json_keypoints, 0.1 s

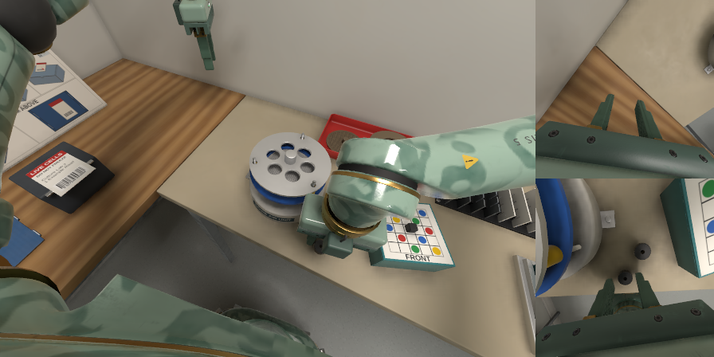R 339 -45 39, 0 0 -100, 1 -100 0, 37. L 661 316 167, 1 0 -100, -93 -36 -1, 37. Base. Head 17 56. Camera 205 21 408, 54 17 -83, 30 -95 0
{"right": {"points": [339.2, -45.4, 159.3, 339.0, -16.8, 39.3, 339.8, -73.4, 39.2]}, "left": {"points": [660.7, 315.9, 287.2, 634.9, 305.6, 167.0, 687.9, 325.9, 167.3]}, "base": [0.0, 0.0, 0.000], "head": [0.302, 0.972]}

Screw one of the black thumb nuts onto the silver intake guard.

{"right": {"points": [339.0, -45.6, 140.2, 338.9, -16.8, 20.4, 339.7, -73.5, 20.1]}, "left": {"points": [660.9, 315.8, 287.0, 635.1, 305.5, 166.8, 688.1, 325.8, 167.1]}, "base": [0.0, 0.1, 0.000]}
